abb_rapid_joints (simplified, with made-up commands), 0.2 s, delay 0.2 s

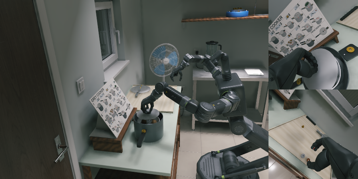R joints 142 67 -100 121 90 -80 48, 462 -256 202, 0 0 -100, 99 13 0, 46, tips 15 16 124, 24 77 125, 6 77 125, -10 40 66, -21 39 60. L joints 117 57 -84 82 81 -77 25, 623 358 189, 0 0 -100, -100 2 0, 9, tips 15 -34 124, 24 -59 126, 6 -56 125, -10 -43 56, -22 -42 51. Torso joints 156. Base. Camera 348 1667 911, 25 -89 -38, -97 -24 -7
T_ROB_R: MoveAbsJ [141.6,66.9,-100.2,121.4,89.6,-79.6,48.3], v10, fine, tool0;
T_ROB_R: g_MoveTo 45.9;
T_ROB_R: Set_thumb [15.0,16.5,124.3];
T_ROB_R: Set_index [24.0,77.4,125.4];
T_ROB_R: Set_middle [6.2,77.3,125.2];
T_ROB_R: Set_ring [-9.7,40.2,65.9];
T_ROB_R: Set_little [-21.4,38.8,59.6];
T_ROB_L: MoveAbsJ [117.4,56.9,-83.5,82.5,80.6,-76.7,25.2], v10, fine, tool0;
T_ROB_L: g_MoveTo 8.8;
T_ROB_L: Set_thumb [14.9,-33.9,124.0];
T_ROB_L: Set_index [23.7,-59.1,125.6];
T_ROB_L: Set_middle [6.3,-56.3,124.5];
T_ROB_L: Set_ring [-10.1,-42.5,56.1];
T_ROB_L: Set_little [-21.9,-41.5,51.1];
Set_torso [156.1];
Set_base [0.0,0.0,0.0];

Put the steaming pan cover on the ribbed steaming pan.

T_ROB_R: Set_thumb [15.1,16.7,124.3];
T_ROB_R: Set_index [24.0,77.8,125.4];
T_ROB_R: Set_middle [6.2,77.0,125.2];
T_ROB_R: Set_ring [-9.7,40.1,65.9];
T_ROB_R: Set_little [-21.2,38.8,59.7];
T_ROB_L: MoveAbsJ [116.3,58.3,-83.9,85.9,78.1,-74.8,27.1], v80, fine, tool0;
T_ROB_L: g_MoveTo 0.0;
T_ROB_L: Set_thumb [16.9,-48.8,119.1];
T_ROB_L: Set_index [21.7,-48.9,122.1];
T_ROB_L: Set_middle [5.9,-51.0,122.1];
T_ROB_L: Set_ring [-10.6,-42.0,56.6];
T_ROB_L: Set_little [-21.4,-41.2,51.4];
Set_base [0.1,0.2,0.0];
